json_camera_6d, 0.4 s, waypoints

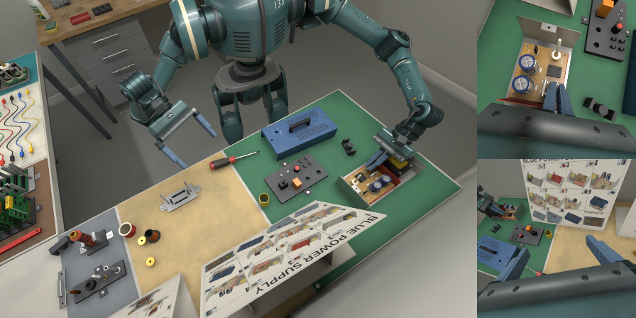R -108 -28 604, 66 70 26, -60 70 -37, 110. L 443 22 759, -40 70 59, -51 -70 49, 5. Base. Camera 747, -9 -52 -85
{"right": {"position": [-0.108, -0.028, 0.604], "rotation": [0.443, -0.094, -0.892, -0.603, 0.705, -0.374], "gripper": 0.110}, "left": {"position": [0.443, 0.022, 0.759], "rotation": [-0.763, 0.104, -0.638, -0.510, -0.704, 0.495], "gripper": 0.005}, "base": [0.000, 0.000, 0.000]}

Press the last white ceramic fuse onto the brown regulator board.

{"right": {"position": [-0.108, -0.028, 0.604], "rotation": [0.443, -0.094, -0.892, -0.603, 0.705, -0.374], "gripper": 0.110}, "left": {"position": [0.444, 0.025, 0.764], "rotation": [-0.759, 0.115, -0.641, -0.518, -0.704, 0.486], "gripper": 0.000}, "base": [0.000, 0.000, 0.000]}
